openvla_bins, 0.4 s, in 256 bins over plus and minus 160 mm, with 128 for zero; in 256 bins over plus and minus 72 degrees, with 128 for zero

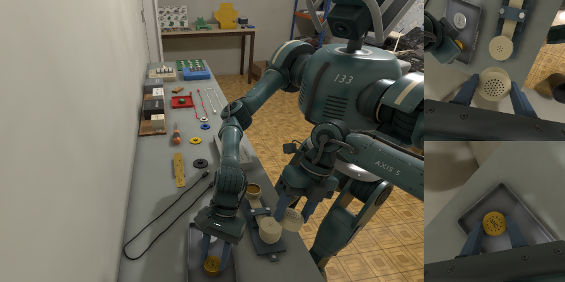R 4 294 655, -17 97 18, -90 -23 37, 41. L 182 173 608, -25 88 40, 95 14 28, 57. Base. Camera 629, -1 -85 -53

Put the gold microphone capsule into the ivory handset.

132 104 122 128 128 128 3 128 128 128 128 128 128 109 128 128 128
